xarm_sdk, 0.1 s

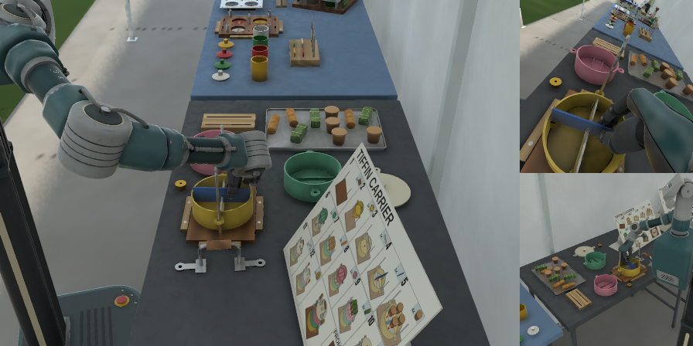R 447 -249 72, -23 13 -96, 39 92 3, 0, tips 15 39 124, 23 52 126, 7 54 125, -10 43 56, -22 42 51. Base. Camera 259 -1294 867, 19 79 -58, 97 -25 -1
arm.set_servo_cartesian([447.0, -249.2, 71.7, 178.0, -15.3, 157.9])
arm.set_gripper_position(0)
arm.move_thumb(14.7, 39.4, 123.9)
arm.move_index(23.0, 52.2, 125.8)
arm.move_middle(6.6, 54.3, 124.8)
arm.move_ring(-10.3, 42.7, 56.2)
arm.move_little(-21.9, 41.6, 50.8)
base.move(0.0, 0.0, 0.0)

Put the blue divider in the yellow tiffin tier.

arm.set_servo_cartesian([447.2, -249.3, 71.1, 178.1, -15.9, 157.4])
arm.set_gripper_position(4)
arm.move_thumb(17.6, 51.6, 119.8)
arm.move_index(21.2, 44.1, 122.7)
arm.move_middle(5.7, 49.2, 121.9)
arm.move_ring(-10.6, 42.2, 55.9)
arm.move_little(-21.5, 41.6, 50.8)
base.move(-0.1, -0.1, 0.0)
